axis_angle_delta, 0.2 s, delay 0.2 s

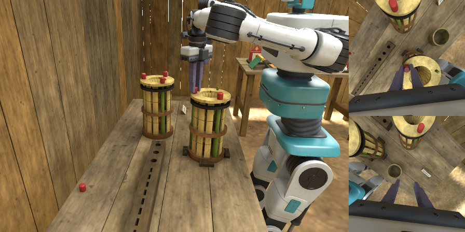R 372 -312 348, 0 0 -100, 51 -86 1, 50. L 409 4 301, 0 -1 -100, -68 -73 0, 21. Base. Camera 419 957 608, 7 -91 -41, -100 -8 2

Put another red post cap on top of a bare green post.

right position: 0.0 0.0 0.0
left position: 0.0 0.0 -0.1; rotation: 0.63 0.47 0.62 0.1; gripper: 3.1
base: 0.0 0.0 0.0
